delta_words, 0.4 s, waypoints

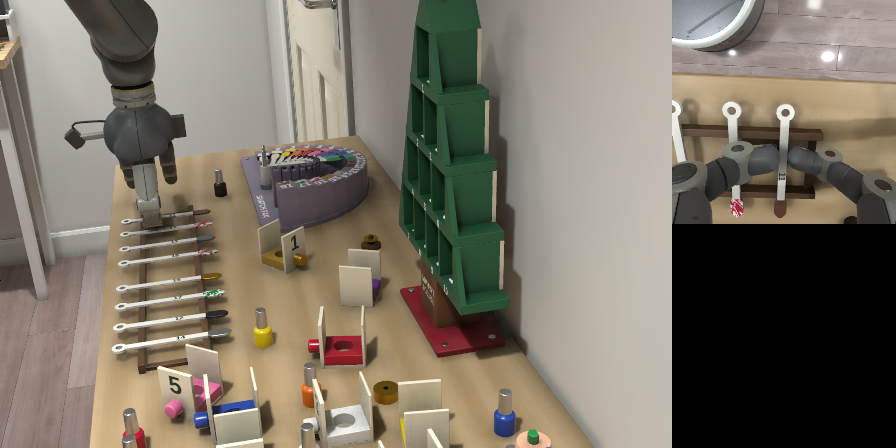R -304 497 1164, 0 100 2, -20 -2 98, 6, tips 0 -16 158, 30 124 157, 0 14 160, -30 124 157. Camera 513, -2 41 91, 100 6 0

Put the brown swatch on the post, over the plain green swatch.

R right 0 tipaway 0 close 6t500505500i500499501m500495500r500500500
